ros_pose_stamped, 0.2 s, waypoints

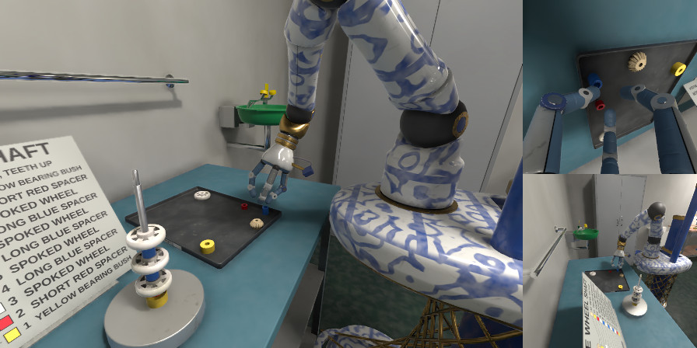R 412 60 56, 26 37 -89, 54 71 45, 32, tips 0 -24 146, 21 12 147, -21 12 146. Base. Camera 147 603 338, 42 -85 -34, -90 -44 1
pose: {position: {x: 0.4123, y: 0.0604, z: 0.0563}, orientation: {x: 0.307, y: 0.923, z: 0.224, w: 0.067}}
gripper: {position: 0.0320}
thumb: {thumb_x: 0.0000, thumb_y: -0.0239, thumb_z: 0.1464}
index: {index_x: 0.0207, index_y: 0.0120, index_z: 0.1466}
middle: {middle_x: -0.0208, middle_y: 0.0121, middle_z: 0.1463}
base: {forward: 0.0000, left: 0.0000, turn_left: 0.000}

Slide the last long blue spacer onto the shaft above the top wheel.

pose: {position: {x: 0.4121, y: 0.0596, z: 0.0541}, orientation: {x: 0.307, y: 0.923, z: 0.224, w: 0.067}}
gripper: {position: 0.0325}
thumb: {thumb_x: 0.0000, thumb_y: -0.0243, thumb_z: 0.1471}
index: {index_x: 0.0211, index_y: 0.0121, index_z: 0.1467}
middle: {middle_x: -0.0211, middle_y: 0.0123, middle_z: 0.1464}
